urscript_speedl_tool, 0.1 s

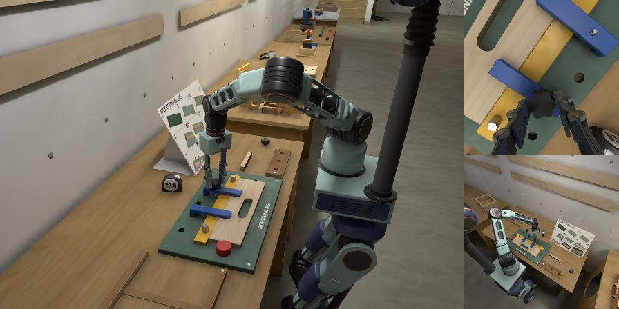R -45 690 1113, 0 100 1, -82 0 -57, 40. Base. Camera 1615, 1 47 88, 100 -2 0

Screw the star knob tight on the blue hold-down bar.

speedl(in_tool([0.000, 0.000, 0.000, 0.04, 0.00, 0.01]), a=5)
rq_move(198)
set_base([0.000, 0.000, 0.00])
